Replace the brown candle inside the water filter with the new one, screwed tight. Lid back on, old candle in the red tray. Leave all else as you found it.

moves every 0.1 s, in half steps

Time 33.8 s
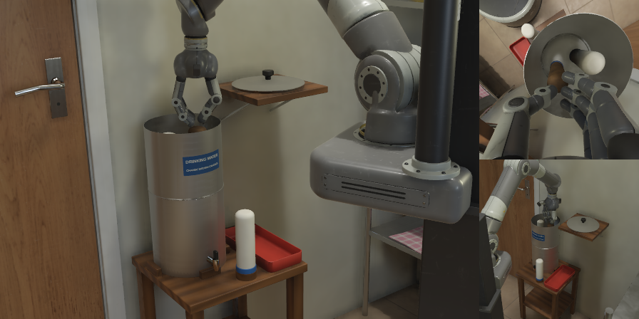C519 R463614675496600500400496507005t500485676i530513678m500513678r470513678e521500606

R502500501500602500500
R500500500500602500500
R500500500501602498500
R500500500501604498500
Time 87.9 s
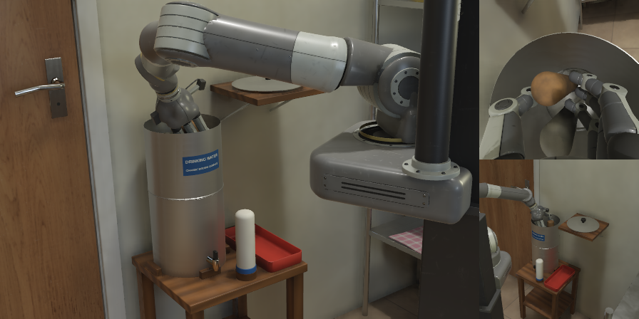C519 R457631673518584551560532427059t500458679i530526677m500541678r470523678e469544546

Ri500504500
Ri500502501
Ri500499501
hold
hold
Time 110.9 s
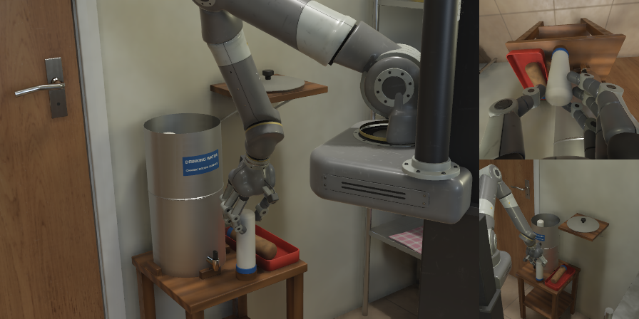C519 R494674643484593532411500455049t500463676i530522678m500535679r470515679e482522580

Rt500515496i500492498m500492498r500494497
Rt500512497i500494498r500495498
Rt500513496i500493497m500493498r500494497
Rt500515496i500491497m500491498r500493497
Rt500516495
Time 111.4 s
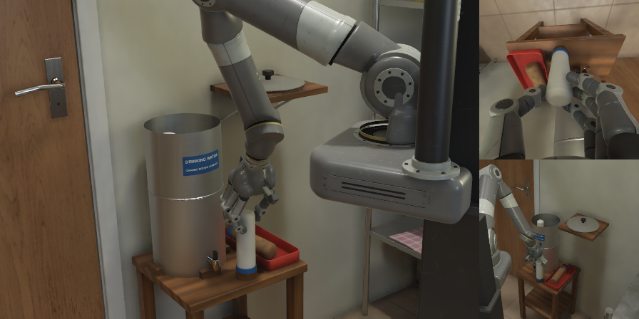C519 R494674643484594531411500455043t500466675i530521678m500533678r470513677e482522580

Rt500518495i500489497m500489498r500492498
hold
Ri500488496r500492497
Rt500520494i500487496m500488497r500492497
Rt500522493i500486495m500486497r500491496
Rt500524492i500485495m500486496r500490496
Rm500485496
hold
Rr500491496
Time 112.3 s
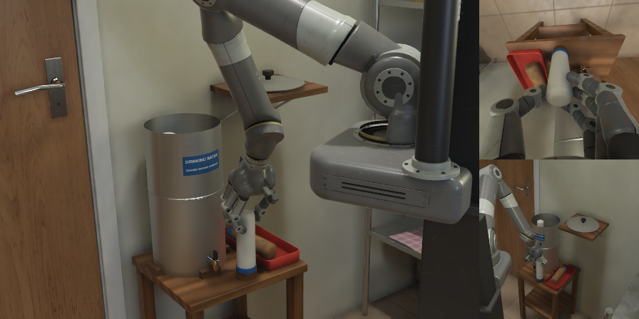C519 R494674643484594531411500455042t500467675i530521678m500533678r470512677e482522580

R500496500
R500490500
R500480500
R502468501501502498500
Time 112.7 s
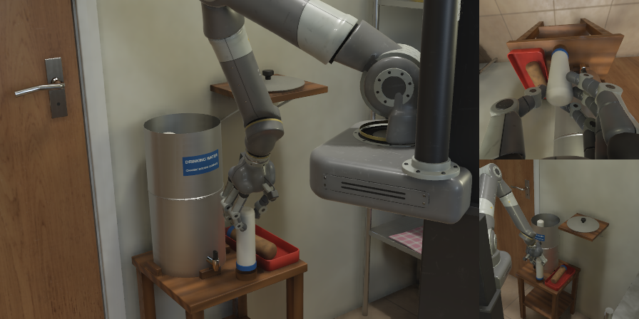C519 R494671643484594531411500455042t500467675i530521678m500533678r470512677e483520580

R503450500501510498500
R507434495502520501500e540434476
R508424491502530501500e552422471
R509418489500538500500e576410480
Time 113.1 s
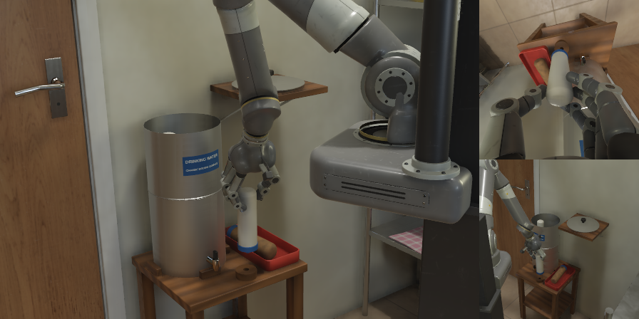C519 R495659642488593534405500468042t500467675i530521678m500533678r470511677e492506575

R509412492498540499500
R508408496498536499500
R503406500500532500500t500523492i500485494r500493497
R497404503500530500500e608438495
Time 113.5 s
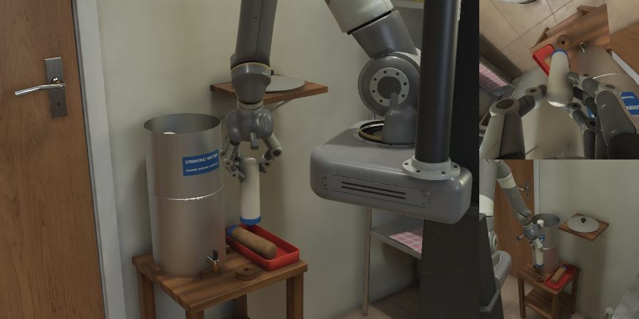C519 R497636641499593536400500498042t500467675i530521678m500533678r470511677e517486575

R492392506498526499500e599450480
R488382508498524499500e591458471
R487378510500524500500e578466465
R484378510500524500500e563476467
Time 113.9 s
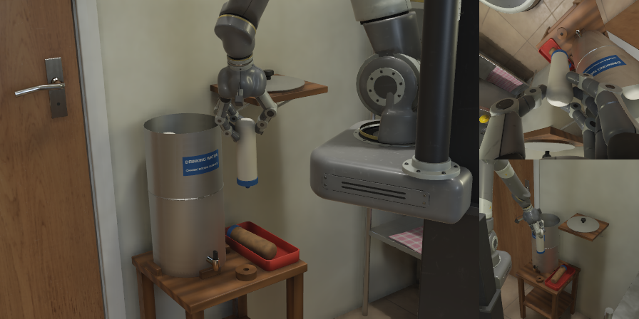C519 R495610643506593536401499517042t500467675i530521678m500533678r470511677e537476569

R484378510498524499500
R484378513498522499500
R482380516500522500500
R473384524501524498500
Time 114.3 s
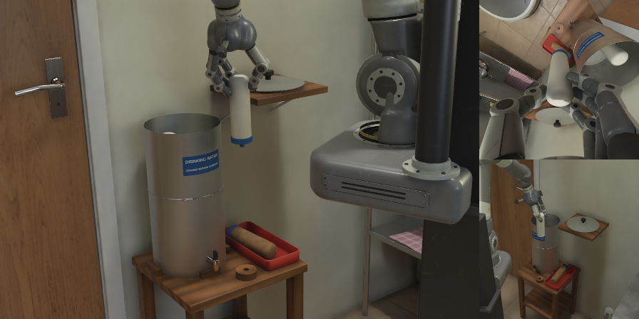C519 R491584646511593534406499534042t500467675i530521678m500533678r470511677e547473563

R457396540500526497500
R439418559498526499500
R425448573500522500500i500484494r500493498
R422474576501518498500
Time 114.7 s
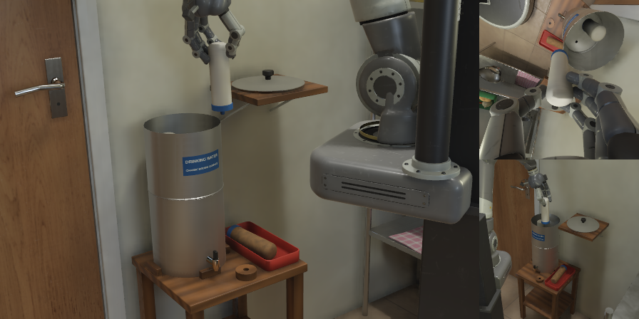C519 R478568659518594530414500551042t500467675i530521678m500533678r470511677e536477570

R429494571501514498500
R439502562502510501500
R452502549502508501500
R465502536502506501500
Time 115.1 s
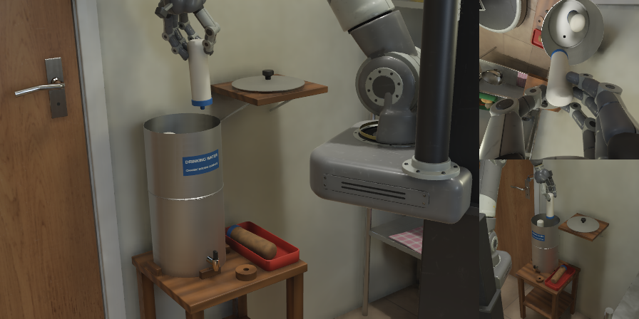C519 R465569671521593529418501558042t500467675i530521678m500533678r470511677e520486581

R475502524
R486500514502502501500
hold
R499498502
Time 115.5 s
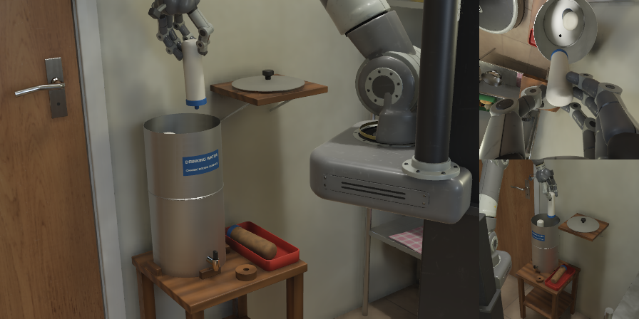C519 R462569674521593529419500559042t500467675i530521678m500533678r470511677e516490584

hold
hold
R500512500i500483493r500494498
R502530501499500502500
R503552500
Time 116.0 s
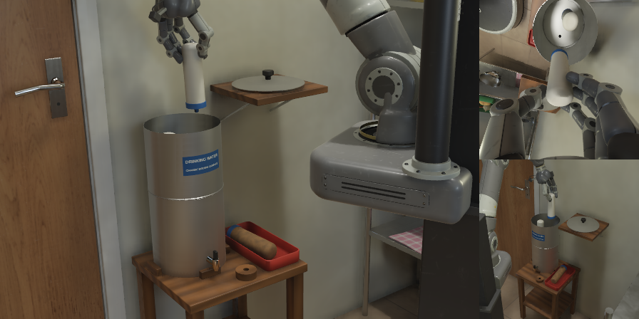C519 R462572674521594528419500559042t500467675i530521678m500533678r470511678e516490584

R503570500499500504500
R501584498
R501592498
R500594500499498502500
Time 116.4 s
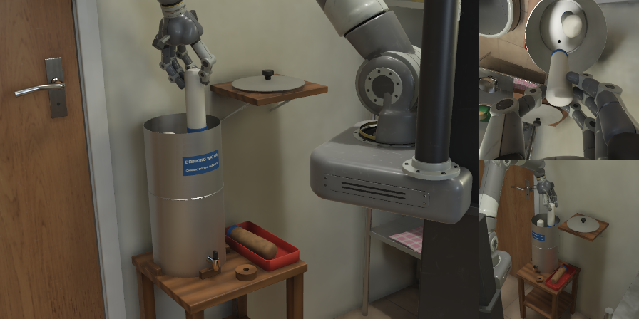C519 R463591674519594528419499559042t500467675i530521678m500533678r470511678e513493587

R500590500
R501578498500500503500
R501568498
R500554500
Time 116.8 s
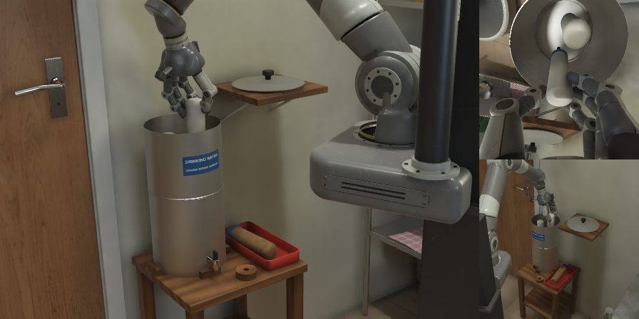C519 R463609674518594527419499559042t500467675i530521678m500533678r470511678e509497590

R501546498
R500532500
R500520500
R500508500
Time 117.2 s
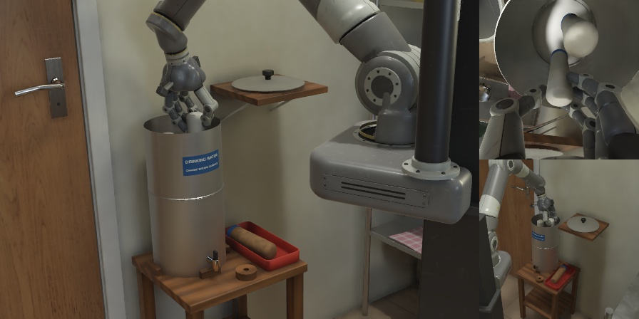C519 R463617674518594527419498559042t500467675i530521678m500533678r470511678e507500592

R501502498
hold
hold
hold
R501502498
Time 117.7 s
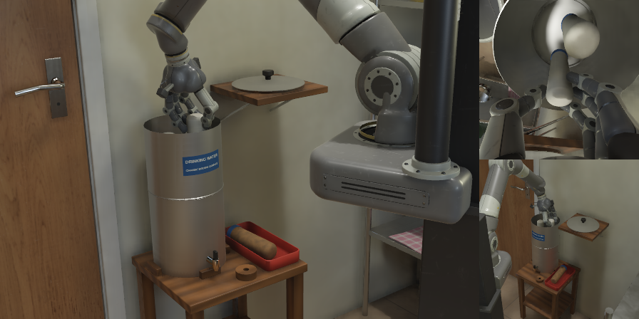C519 R463618674518594527419498559042t500467675i530521678m500533678r470511678e507500592

R503506497501502498500
R503510497
R501510498
R501510498
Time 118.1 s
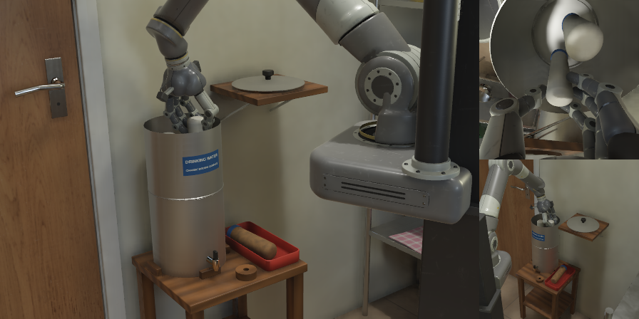C519 R463620674519594528420499559042t500467675i530521678m500533678r470511678e506501592

R501508498
R500508500
R500508500
R500510500
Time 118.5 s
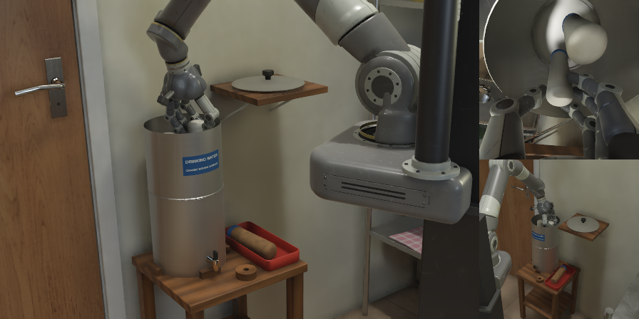C519 R463622674519594528420499559042t500467675i530521678m500533678r470511678e505502593

R500510500t500522493i500482492m500484495r500495498
R500508500
R500508500
R501508498
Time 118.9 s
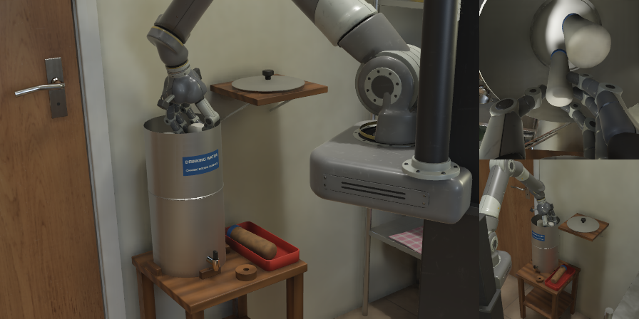C519 R463625674519594528420499559042t500467675i530521678m500533678r470511677e504503593

R501506498
R500502500
R498502499
hold
hold
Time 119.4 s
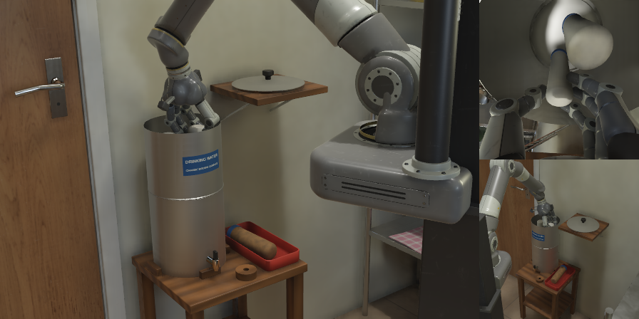C519 R464625674519594528420498559042t500467675i530521678m500533678r470511677e504504594

R498502499500506500500
R498502499500512500500
R498502499500518500500
R498502499500524500500
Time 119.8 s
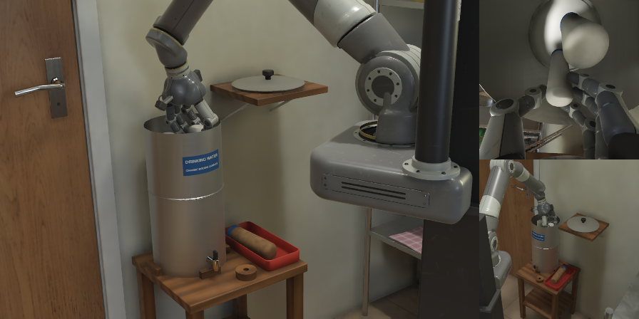C519 R463625674521594526425498566042t500467675i530521678m500533678r470511677e503505594

R497502500500530500500
R497502500500532500500
R497502500500532500500
R497502500500532500500
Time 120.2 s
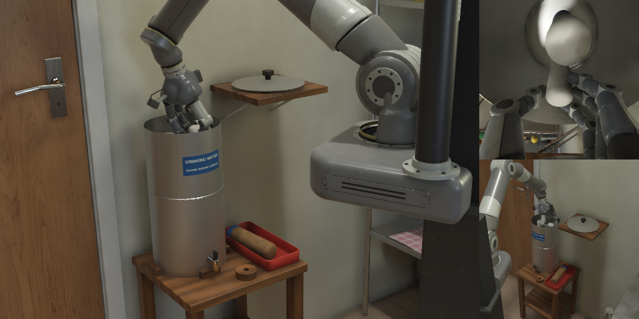C519 R463625674526594520442498581042t500467675i530521678m500533678r470511677e499509595

R499502502500532500500
R499502502500530500500
R499502502500526500500
R499502502500520500500
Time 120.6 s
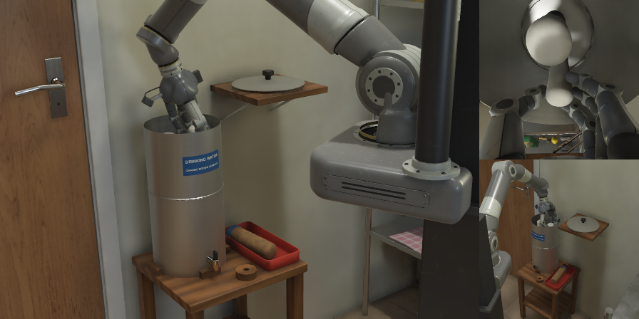C519 R463625674530594514462499592042t500467675i530521678m500533678r470511677e497513597

R499498502500512500500
R499494502
R499492502
R499490502
R499488502
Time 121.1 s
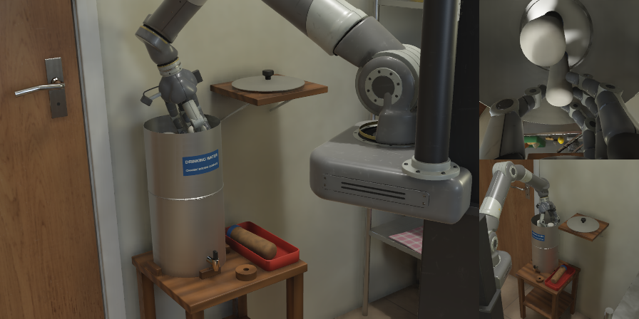C519 R463625674531594512466499594042t500467675i530521678m500533678r470511677e497514597

hold
hold
R498488499
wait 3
Rt500486500i500508499m500510500r500506499
Rt500483500i500506499
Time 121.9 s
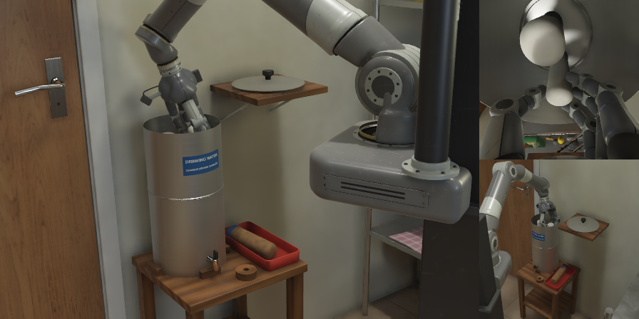C519 R463625674531594512466499594048t500464675i530521677m500535678r470513677e497514597

Rt500483499i500506498m500511500r500506499
R500502497i500508500m500506500r500506498
Rt500501500i500504501m500499500r500508500
Rt500506500m500496500r500510501
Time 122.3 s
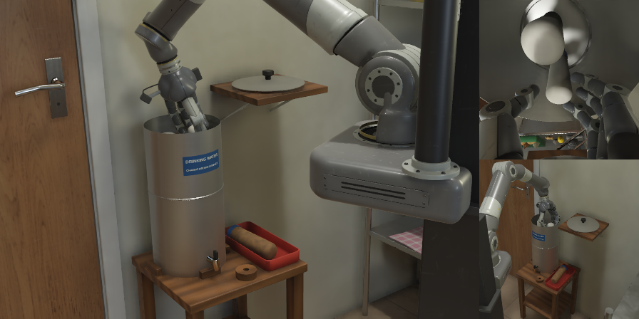C519 R463624674531594512466498594067t500452675i530530677m500542678r470521676e497513597

Rt500507501i500500501r500508502
Rm500498500r500508502
Rr500510503
Rr500512503
Rr500513502
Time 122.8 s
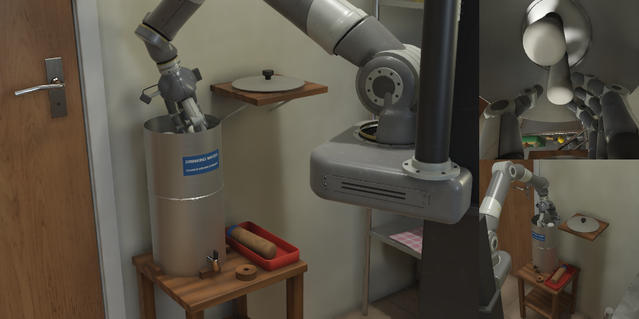C519 R463624674531594512467498594059t500458676i530529678m500540678r470527678e497513597

Rr500512502
R502498504r500510501
R502492504r500507500
R503482505r500504499
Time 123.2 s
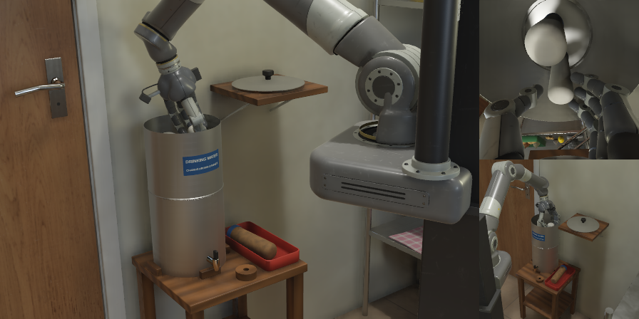C519 R463623673531594512466499594058t500458676i530529678m500540678r470531679e497513596

R503472505r500500498
R505464504r500497498
R503460503r500495499
R500462500r500497500
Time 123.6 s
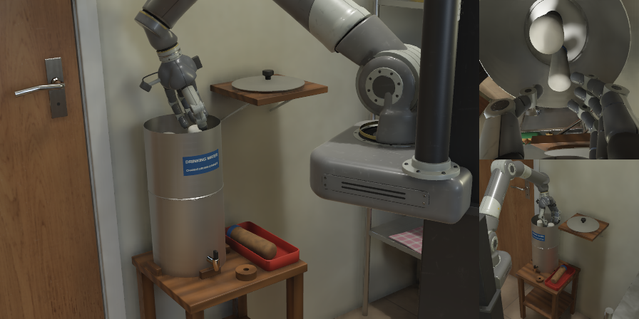C519 R463616674530594513466498594058t500458676i530529678m500540678r470529677e499510595

R500468500m500501500r500499501
R500476500
R500486500r500501501
hold
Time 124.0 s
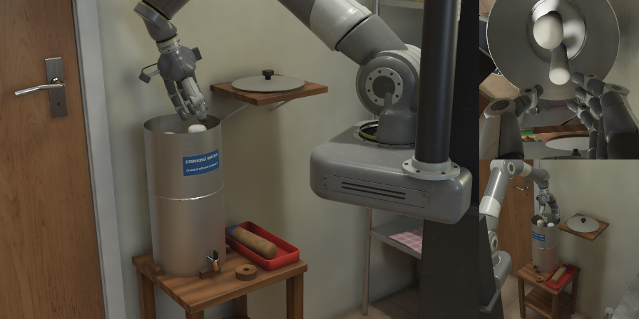C519 R463611674531594512466498594059t500458676i530529678m500540678r470529678e500508594

hold
hold
Rt500499500
hold
R500502500
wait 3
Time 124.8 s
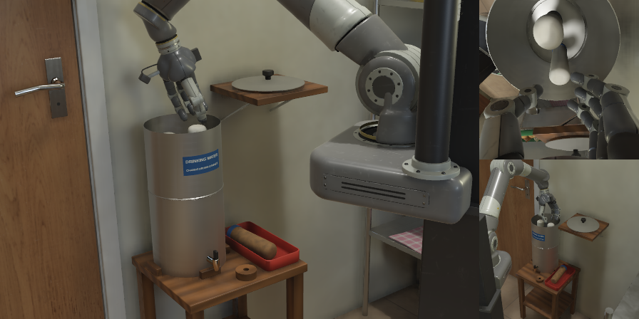C519 R463611674531594512466499594060t500457676i530529678m500540678r470529678e500508594

R500496500496484505500t500508500i500493500m500492500r500492500
R502494501491464511500t500512500i500489500m500488500r500488500
R504490501487454515500t500512500i500489500m500488500r500488500
R503490503486446520500t500512500i500489500m500488500r500495500
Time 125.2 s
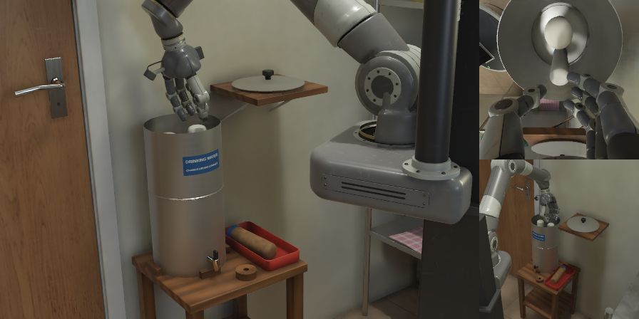C519 R463610674521597513446501584041t500466676i530521678m500531678r470519678e506503595

R503490503485444521500t500512500i500496500m500488500r500495500
R503490503485442519500t500512500i500496500m500488500r500496500
R502492504486442517500t500512500i500498500m500489500
R500494503487442513500t500503499i500497500m500499500r500497499
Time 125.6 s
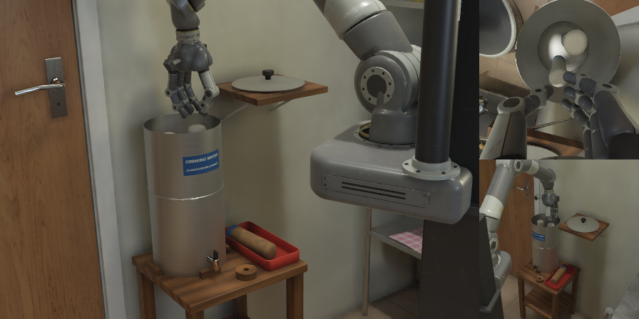C519 R463609675503600507415499552016t500479676i530515678m500518678r470514678e517498600

R502494501490440510500t500509496i500493498m500496498r500494498
R502496501492438506500t500502500i500500501m500499500r500499500
R502498501496438505500t500509498i500497499m500494499r500496499
R500500500497438503500t500513496i500496498m500492498r500494498
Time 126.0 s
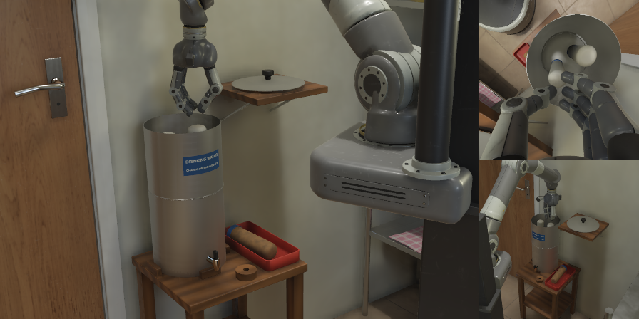C519 R463608675496600501400496507007t500484675i530512678m500515678r470511677e524497605

R501502498499438502500t500498501i500501500m500501500r500502500
R500504500500438500500t500496502i500503501m500501501r500504501
R500506500500438500500t500494503
R500510500500438500500
